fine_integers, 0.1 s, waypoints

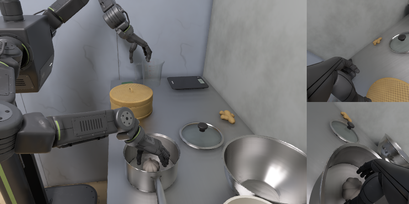R 491 -340 40, 0 0 -100, 100 0 0, 67, tips 13 -1 105, 18 79 105, 3 79 105, -11 79 102, -23 77 91. L 494 54 250, 0 0 -100, -98 -17 0, 60, tips 12 -3 104, 18 -75 105, 3 -75 106, -10 -76 102, -23 -75 91. Camera 405 -885 570, 14 86 -49, 99 -15 2
49141,-33991,3993,-22178,-22245,-43,6714,1282,-84,10466,1805,7919,10521,310,7861,10528,-1066,7931,10238,-2287,7731,9082,49379,5402,24996,24045,-20192,46,5995,1233,-263,10446,1752,-7509,10547,315,-7527,10558,-1020,-7610,10202,-2323,-7541,9115

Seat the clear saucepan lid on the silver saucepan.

50289,-33131,10993,-22114,-22306,-14,6177,1283,432,10517,1755,7541,10571,312,7720,10528,-1066,7681,10238,-2387,7731,9082,49338,5474,24975,24043,-20191,50,5934,1240,-268,10448,1748,-7529,10546,319,-7547,10559,-1016,-7558,10200,-2298,-7417,9164
